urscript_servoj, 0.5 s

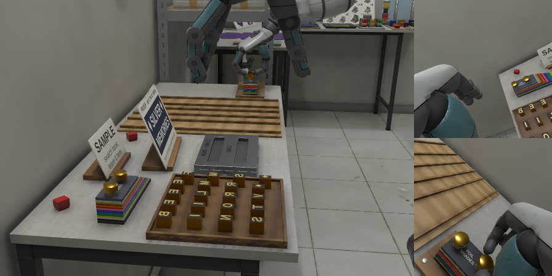R joints 102 89 -92 106 85 -36 -1, 638 -530 66, 2 0 -100, 94 33 2, 14, tips 24 34 134, 26 82 135, 9 54 91. L joints 61 95 -24 127 72 -70 50, 580 468 291, 0 0 -100, -98 -20 0, 119, tips 22 14 152, 30 -130 154, 6 -130 154. Torso joints 442. Base. Camera 544 1115 415, 14 -93 -34, -99 -15 0
servoj([1.7870, 1.5454, -1.6061, 1.8573, 1.4818, -0.6320, -0.0107]) # right
rq_move(225) # right
set_thumb([0.024, 0.034, 0.134]) # right
set_index([0.026, 0.082, 0.135]) # right
set_middle([0.009, 0.054, 0.091]) # right
servoj([1.0600, 1.6607, -0.4136, 2.2155, 1.2620, -1.2278, 0.8707]) # left
rq_move(0) # left
set_thumb([0.022, 0.014, 0.152]) # left
set_index([0.030, -0.130, 0.154]) # left
set_middle([0.006, -0.130, 0.154]) # left
set_torso([0.442])
set_base([0.000, 0.000, 0.0000])

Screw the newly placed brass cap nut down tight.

servoj([1.7763, 1.5237, -1.5894, 1.7867, 1.7467, -0.6635, -0.4010]) # right
rq_move(230) # right
set_thumb([0.024, 0.034, 0.133]) # right
set_index([0.026, 0.078, 0.135]) # right
set_middle([0.009, 0.054, 0.092]) # right
servoj([1.0597, 1.6576, -0.4121, 2.2148, 1.2609, -1.2312, 0.8702]) # left
set_base([0.000, 0.000, 0.0001])
